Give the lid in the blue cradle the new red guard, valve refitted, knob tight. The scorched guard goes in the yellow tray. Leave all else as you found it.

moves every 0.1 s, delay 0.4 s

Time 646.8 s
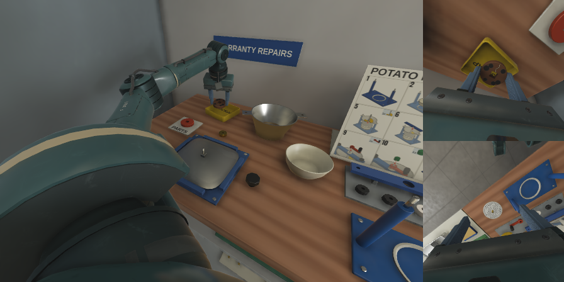C537 R620534230499600501443499582110e608512164 L511580423507597525403500525055e460540352 E555538

hold
L498506496500500500508
L497513492
L498520493
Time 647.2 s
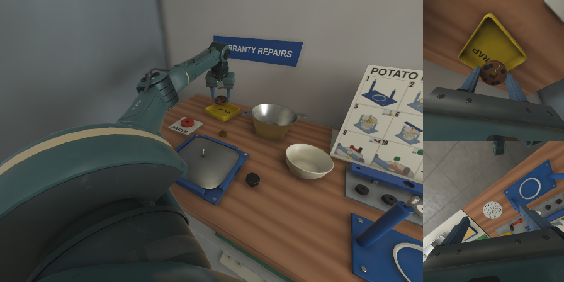C537 R620534230499600501443499582110e608512164 L512581430508596528403500525055e467540353 E555538

L499522496
L500519498
L500514499
L500511500
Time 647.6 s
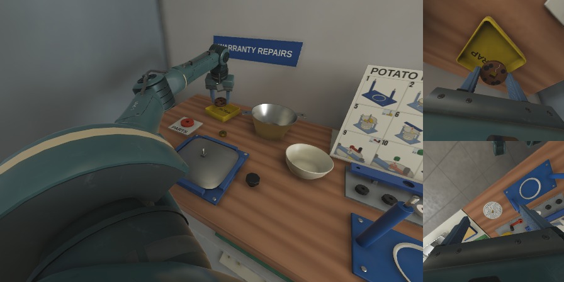C537 R620534230499600501443499582110e608512164 L512584429507595529403500525055e463542353 E555538

L500509500
L500508500
hold
hold
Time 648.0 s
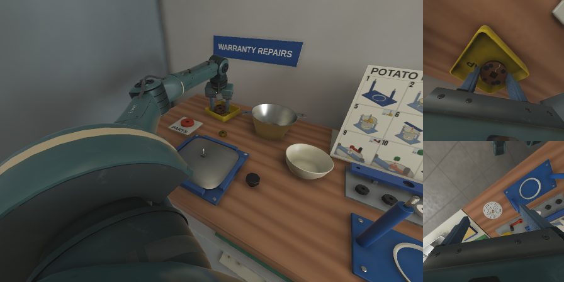C537 R620534230499600501443499582110e608512164 L511592428507596529403500525056e461544352 E555538

L499502500500500501510
L499501500
hold
L500500501
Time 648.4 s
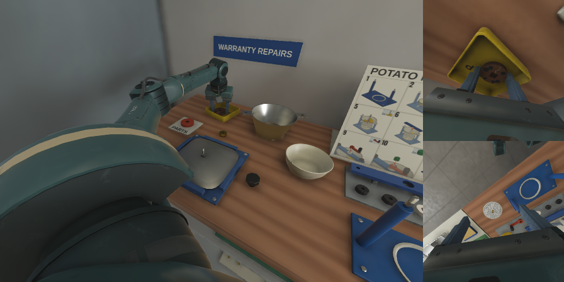C537 R620534230499600501443499582110e608512164 L511594428508595529403501525056e461545353 E555538

hold
hold
hold
hold
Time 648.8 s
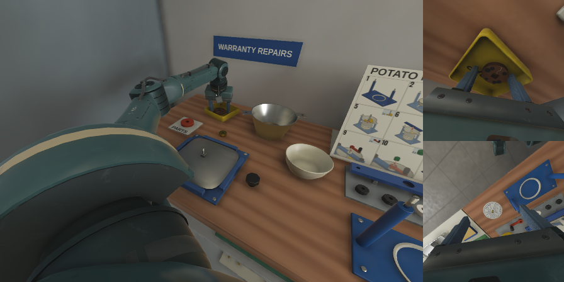C537 R620534230499600501443499582110e608512164 L511594428507595529403500525066e461545352 E555538

L500492500
L500484499
L500478499
L499475499
L494471496498496499500
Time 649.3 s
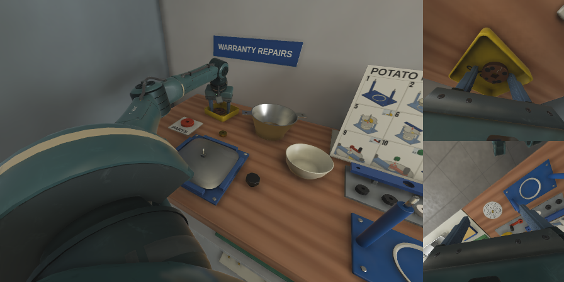C537 R620534230499600501443499582110e608512164 L511594428507596529403500525066e461545352 E555538

L487469491496492498500
L474476481493484497500
L464488472490477497500
L458496468489473497500
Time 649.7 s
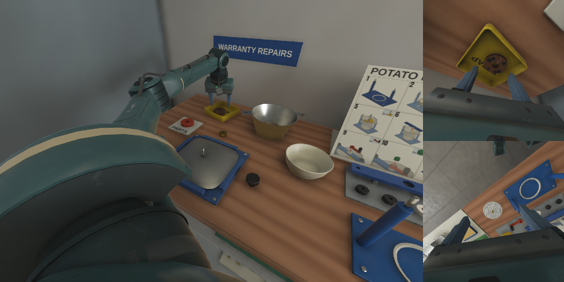C537 R620534230499600501443499582110e608512164 L511584427507596528403500525066e462543353 E555538

L457500467488472498500
L457502466488472499500
L459504468489473500500
L464512472491476500500
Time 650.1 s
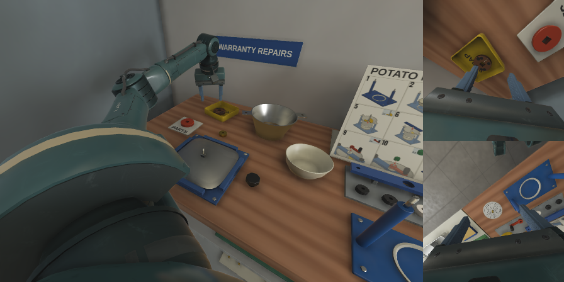C537 R620534230499600501443499582110e608512164 L499575419505598520400506498066e453540351 E555538

L472520477492481501500
L483522486495489501500
L494519495498495500500
L499512499
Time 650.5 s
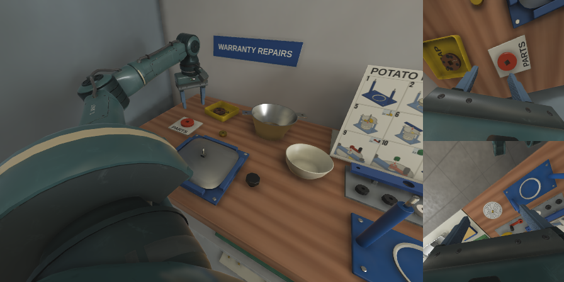C537 R620534230499600501443499582110e608512164 L483576407501600507407504463066e437539345 E555538

hold
hold
hold
L501508502500500500507
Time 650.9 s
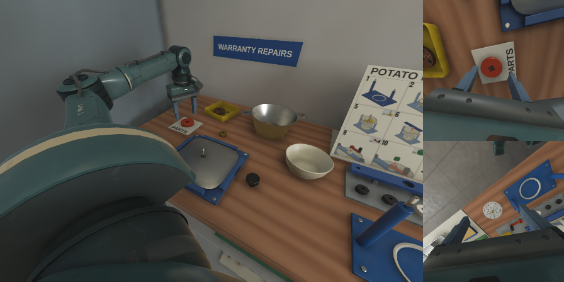C537 R620534230499600501443499582110e608512164 L475584400500600500416500446066e429538341 E555538

L501516504
L501519504
L500516502
L500513501
L500511500
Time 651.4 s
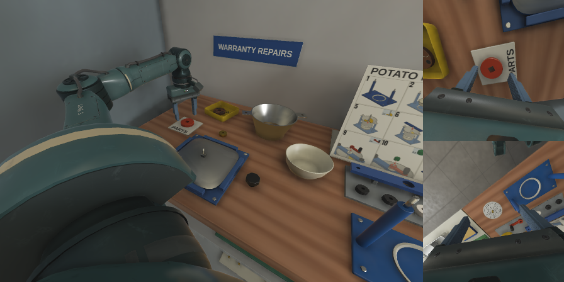C537 R620534230499600501443499582110e608512164 L475586400500600500416500445071e429538341 E555538

L500507500
hold
hold
L500501500500500500460
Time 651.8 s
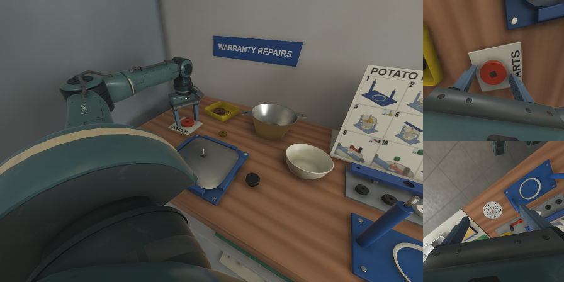C537 R620534230499600501443499582110e608512164 L476593401500600500416500445073e430538341 E555538

L500500500500500500460
L501499500500501499460
L500499500500500499460
L500499500500500500490
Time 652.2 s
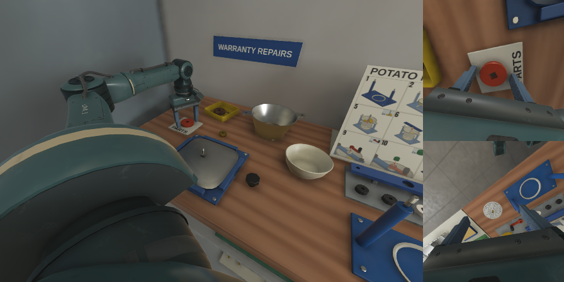C537 R620534230499600501443499582110e608512164 L475594402500600500416500445072e430539342 E555538

L500500500500500500490
L500500500500500500490
hold
hold
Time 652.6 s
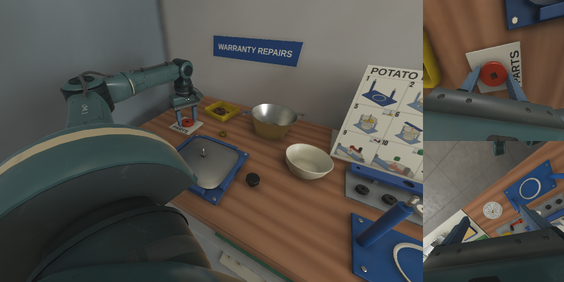C537 R620534230499600501443499582110e608512164 L476594401500600499416500446055e430538341 E555538

hold
L500491500
L500480500
L501465498
L503456493500501500500
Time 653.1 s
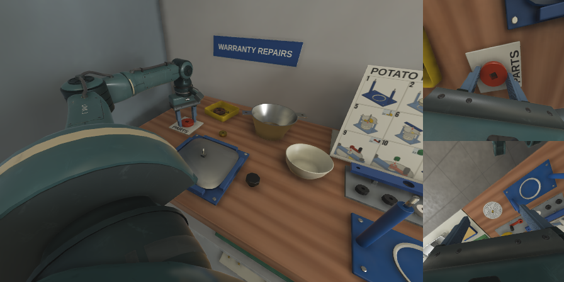C537 R620534230499600501443499582110e608512164 L475594401500600499416500446055e430539341 E555538

L508463478500503500500
L513477462500505500500
Re500500500 L515489452500506500500e483498488
L517497449500507500500
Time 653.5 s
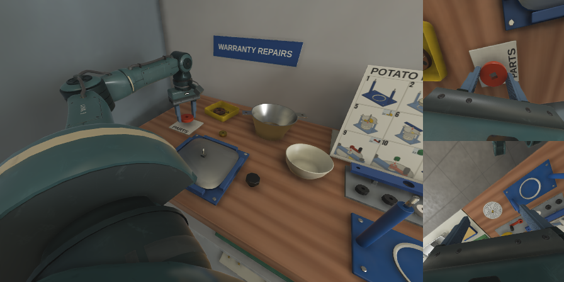C537 R620534230499600501443499582110e608512164 L475588401500600499416500446055e430538342 E555538

L518501448499507500500
L518501447499507500500
L518500448499506499500
L518501449499506499500
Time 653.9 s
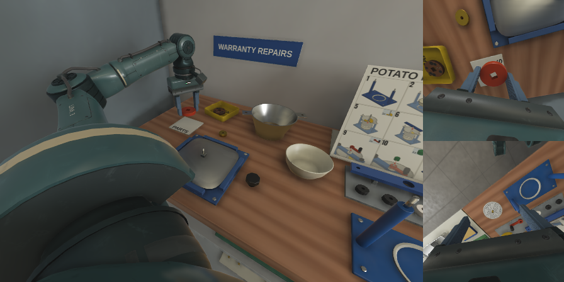C537 R620534230499600501443499582110e608512164 L479574390500600500413500450055e426537338 E555538

L518503450499507500500
L516506453499506500500
L512510466499504500500
L507512479499503500500
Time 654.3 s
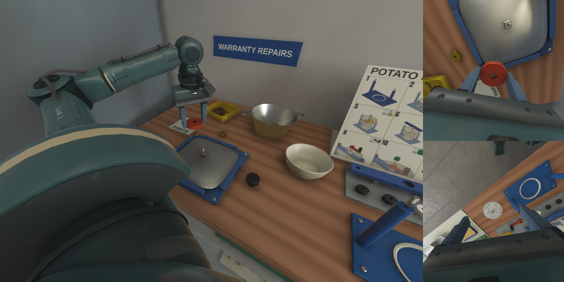C537 R620534230499600501443499582110e608512164 L487574366500600501408500460055e421536334 E555538

L504508490
hold
hold
L500501500
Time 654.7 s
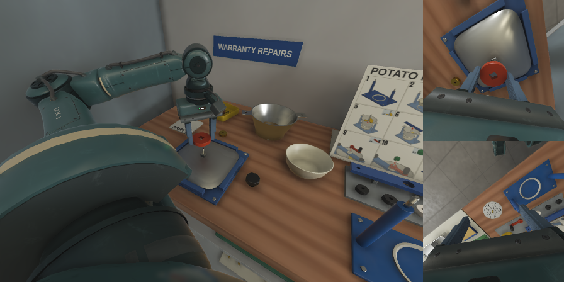C537 R620534230499600501443499582110e608512164 L493576347500600501405500467055e421536334 E555538

L500502500
L500506500500499500500
L501511500
L501514500500499500500
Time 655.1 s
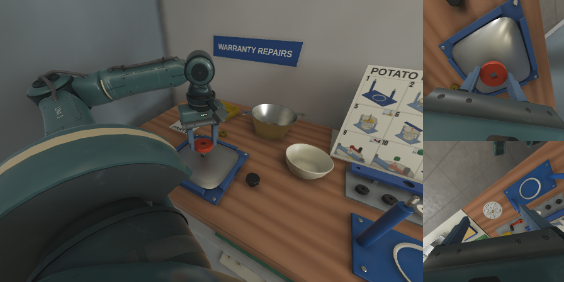C537 R620534230499600501443499582110e608512164 L494578345500600500405500469055e421536335 E555538

L500515500
L500513500
L500510500
L500508500
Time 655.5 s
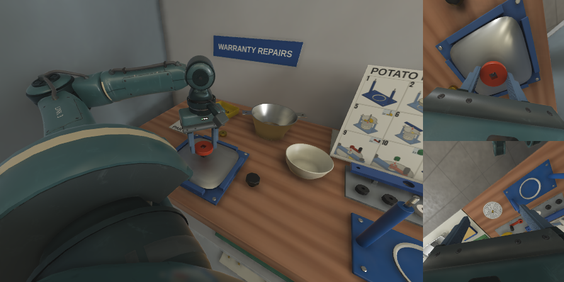C537 R620534230499600501443499582110e608512164 L495581345500600500405500468055e421535334 E555538

L501509499
hold
L501502499
hold
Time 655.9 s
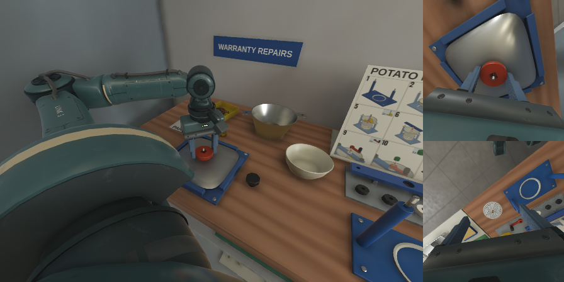C537 R620534230499600501443499582110e608512164 L495586345500600500405500467055e420535334 E555538

hold
L501501499500500499511
hold
hold
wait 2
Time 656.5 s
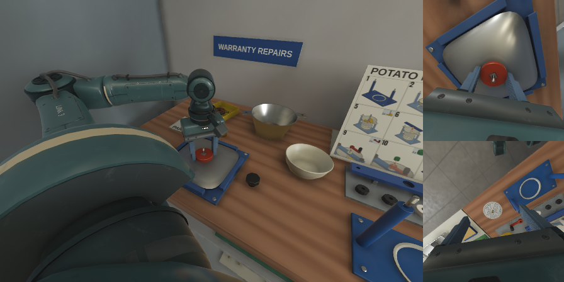C537 R620534230499600501443499582110e608512164 L494588345499600500405499468055e420535334 E555538

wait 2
L499493500
L499484500
L500476502500499500500
L503474507500498500500
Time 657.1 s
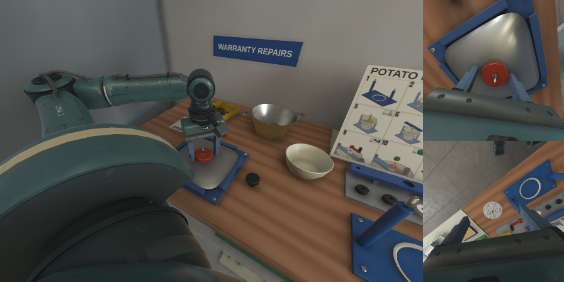C537 R620534230499600501443499582110e608512164 L495588345500600500405500468066e420535334 E555538

L510478523500494500500
L518485539499490500500
L522493548499488500500
L522498550500487500500
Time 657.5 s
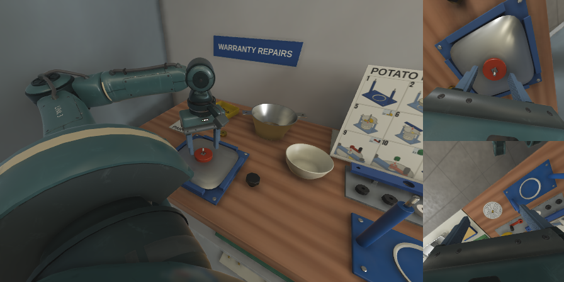C537 R620534230499600501443499582110e608512164 L495580345500600500406500467066e421535334 E555538

L522502550501487500500
Re500500500 L521505549501487500500e533503516
L518514541501490500500
L513522530501493500500
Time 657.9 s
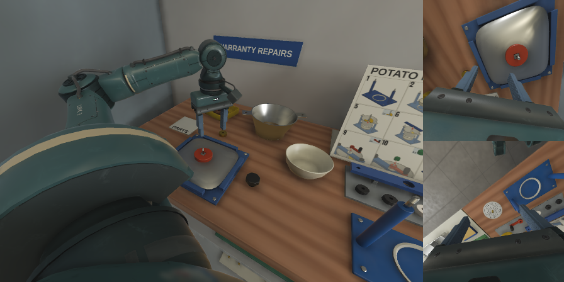C537 R620534230499600501443499582110e608512164 L502575362500600499411500454066e430537341 E555538

L506527516501496500500
L502523506
L500513500
L500505500
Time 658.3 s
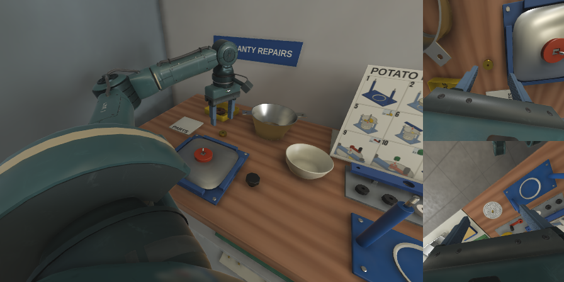C537 R620534230499600501443499582110e608512164 L510577379500600499420500441066e443539348 E555538

hold
hold
L500505500500500500481
L500510500
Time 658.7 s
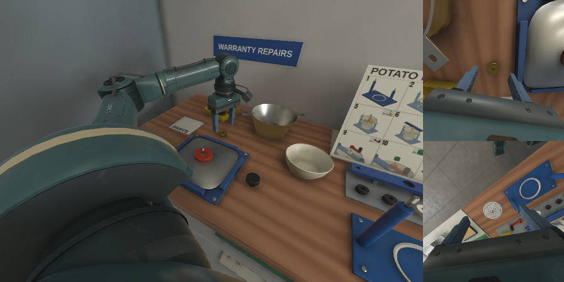C537 R620534230499600501443499582110e608512164 L512586383500600500422500438066e445541349 E555538

L500515500
L500517500
L500515500
L500510500
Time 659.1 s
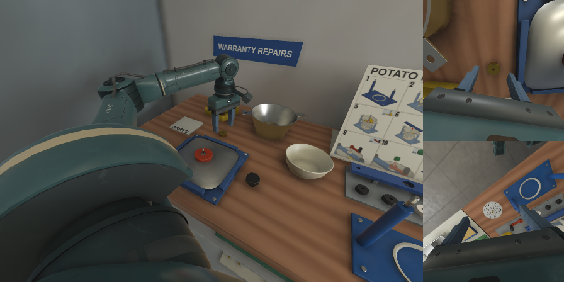C537 R620534230499600501443499582110e608512164 L512588383500600500422500438057e445541349 E555538

L500505500
L500502500
hold
hold
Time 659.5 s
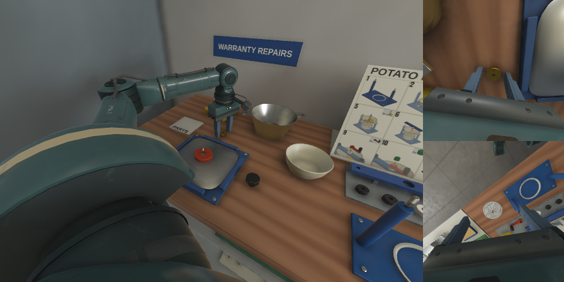C537 R620534230499600501443499582110e608512164 L512594383500600500422500438047e445543349 E555538

L500500500500500500460
L500499500500500500460
L500499500500500500460
L500500500500500500466
hold
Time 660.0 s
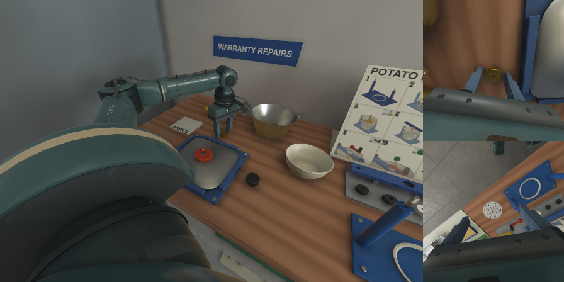C537 R620534230499600501443499582110e608512164 L512595383500600500422500438047e445543348 E555538

hold
hold
hold
L500492499
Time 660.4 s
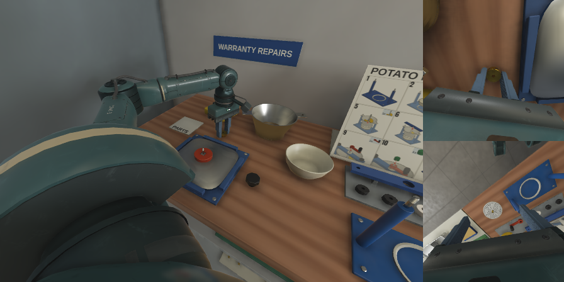C537 R620534230499600501443499582110e608512164 L512595383500600500422500438030e445543348 E555538

L500482499
L500467500
L499458498
L494460486
L488469472
L482482462
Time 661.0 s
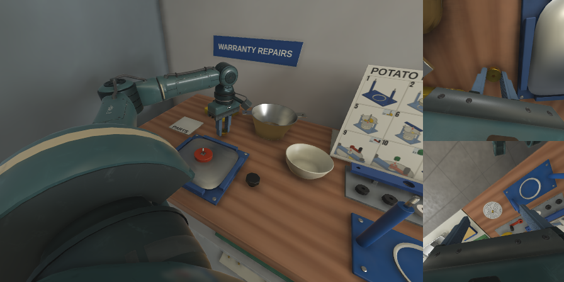C537 R620534230499600501443499582110e608512164 L512592382500600500422500438029e445542348 E555538

L480493456
L479499453
L479501453
L480504455
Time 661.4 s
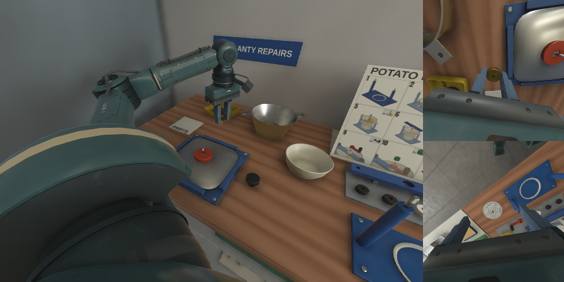C537 R620534230499600501443499582110e608512164 L509576377500600500422500438029e442540348 E555538

L482507459
L488510471
L493512483
L497509493
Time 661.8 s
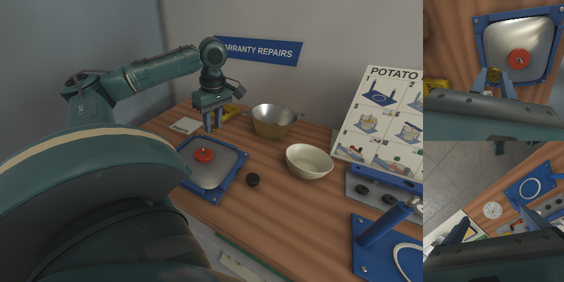C537 R620534230499600501443499582110e608512164 L500574358500600501422501438029e429537341 E555538

hold
hold
hold
L500503500
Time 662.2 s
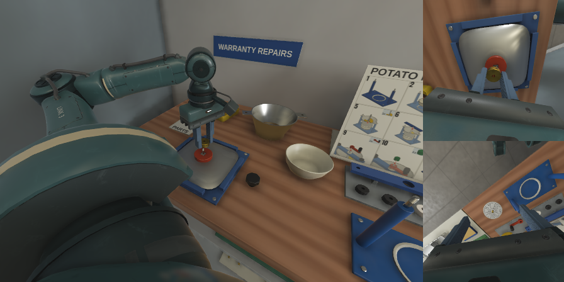C537 R620534230499600501443499582110e608512164 L495577345500600500422500438029e421535335 E555538

L499506500e499503500
L499508500
L499508500
L500509500
L500509500
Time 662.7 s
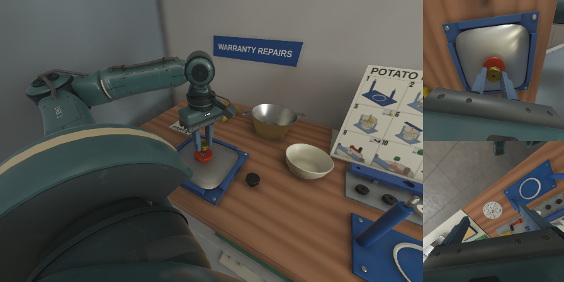C537 R620534230499600501443499582110e608512164 L495579345500600500422500438029e421535334 E555538

L500508500
L500507500
L500504500
hold
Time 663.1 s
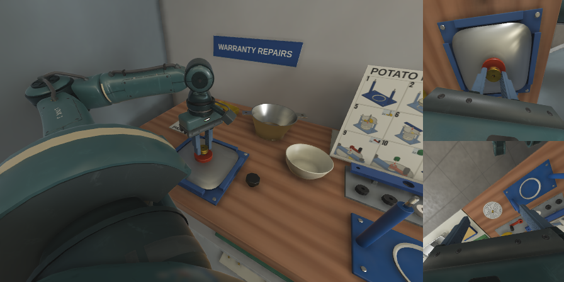C537 R620534230499600501443499582110e608512164 L494582345500600500422500438029e420536334 E555538

hold
L500501500500500500532
L500500500
hold
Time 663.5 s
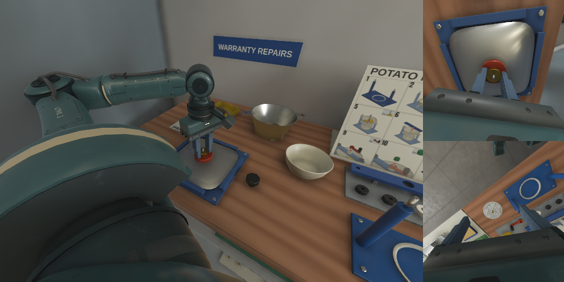C537 R620534230499600501443499582110e608512164 L494585345500600500422500438029e420536334 E555538

hold
hold
hold
hold
hold
